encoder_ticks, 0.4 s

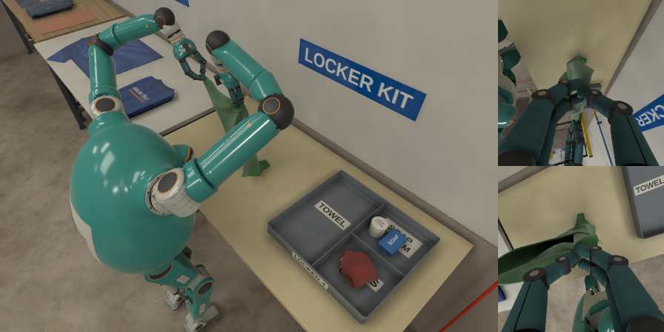R joints 123 44 -66 99 -73 100 13, 402 -13 1200, 23 0 -97, -30 -95 -8, 0, tips 0 -12 145, 12 1 146, -12 2 146. L joints 100 91 -55 113 -56 80 51, 404 211 1202, 22 -43 -87, 97 2 24, 0, tips 0 5 145, 12 -4 146, -12 -2 146. Torso joints 477. Base. Camera -166 -784 1856, 43 55 -72, 76 -64 -3
3443,2554,1296,3179,1217,3188,2196,0,0,-12,145,12,1,146,-12,2,146,3189,3087,1417,3337,1406,2962,2624,0,0,5,145,12,-4,146,-12,-2,146,477,0,0,2048

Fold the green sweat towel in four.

3621,2589,1262,3152,1327,3212,2184,1,0,15,130,12,-17,135,-12,-19,134,3316,3103,1481,3316,1466,3074,2713,0,0,-20,128,12,17,134,-12,19,134,477,0,0,2048
